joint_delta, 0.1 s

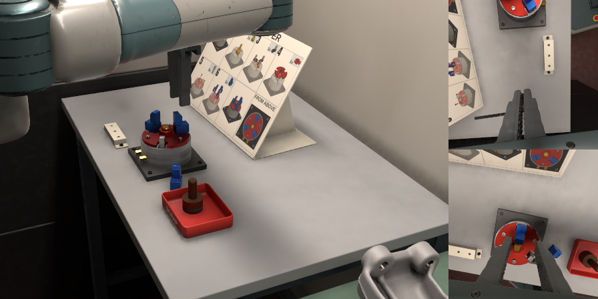R joints 88 -1 -97 87 -92 83 -84, 551 133 168, 0 0 -100, -15 -99 0, 42. L joints 102 58 -107 106 94 -82 129, 575 368 226, 0 -1 -100, -99 14 0, 4. Torso joints 835. Base. Camera -148 -961 735, 53 70 -48, 80 -60 1

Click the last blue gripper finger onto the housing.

R498539482577488484382500 L499499500500499501501496 T501 B500500500
